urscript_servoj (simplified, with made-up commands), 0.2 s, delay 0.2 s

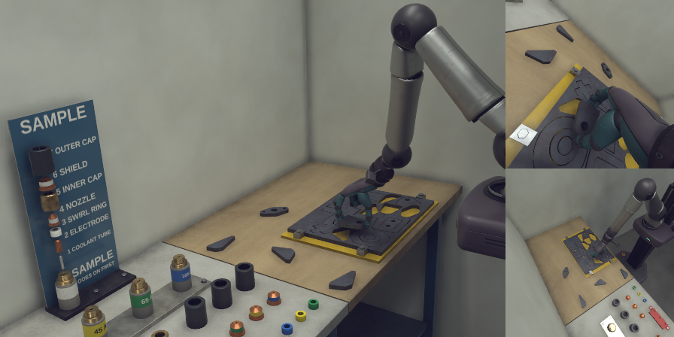R joints 1 45 -16 122 -37 -29 30, 489 -71 60, 0 0 -100, 100 2 0, 66, tips 15 7 125, 23 88 126, 6 88 125, -10 43 56, -22 42 51. Torso joints 788. Base. Camera -159 1220 723, 58 -75 -33, -80 -60 -6
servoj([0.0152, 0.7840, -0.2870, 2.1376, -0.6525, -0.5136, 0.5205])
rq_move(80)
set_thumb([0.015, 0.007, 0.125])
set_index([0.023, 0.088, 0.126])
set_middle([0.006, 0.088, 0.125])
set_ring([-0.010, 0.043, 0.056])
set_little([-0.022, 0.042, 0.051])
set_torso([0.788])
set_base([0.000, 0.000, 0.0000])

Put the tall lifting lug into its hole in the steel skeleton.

servoj([-0.0830, 0.8165, -0.4221, 2.1283, -0.2243, -0.3865, 0.6105])
rq_move(120)
set_thumb([0.017, 0.044, 0.118])
set_index([0.022, 0.069, 0.125])
set_middle([0.006, 0.070, 0.122])
